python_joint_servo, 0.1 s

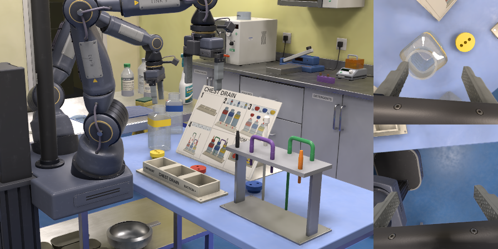R joints 45 -19 10 92 -13 95 -38, 228 -430 1270, 0 0 -100, 0 -100 0, 110. L joints -10 33 -10 81 -11 63 -47, 544 210 1072, 6 -8 -99, -80 -61 0, 78. Torso joints 588. Base. Camera -694 -1498 1534, 61 75 -26, 78 -63 1
right.servo_j([0.788, -0.333, 0.169, 1.601, -0.228, 1.659, -0.667])
right.gripper.move(0.110)
left.servo_j([-0.170, 0.583, -0.169, 1.416, -0.200, 1.101, -0.814])
left.gripper.move(0.078)
torso.move(0.588)
base.move(0.000, 0.000, 0.000)

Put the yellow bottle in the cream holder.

right.servo_j([0.789, -0.335, 0.168, 1.602, -0.228, 1.659, -0.668])
left.servo_j([-0.092, 0.612, -0.138, 1.339, -0.200, 1.145, -0.993])
